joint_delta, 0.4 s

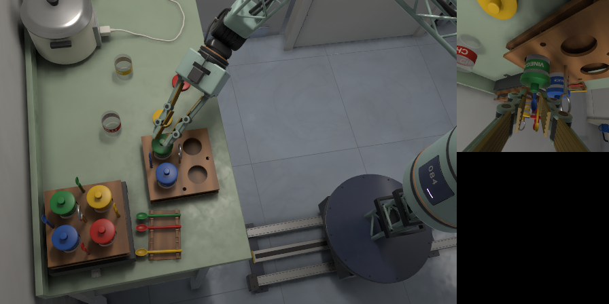R joints 34 60 98 -91 -58 25, 908 -246 136, 62 60 -50, -70 72 -1, 25. Torso joints 257. Camera 966 273 1267, -18 -36 -92, -97 20 12

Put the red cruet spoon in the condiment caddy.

R446409594624664473500
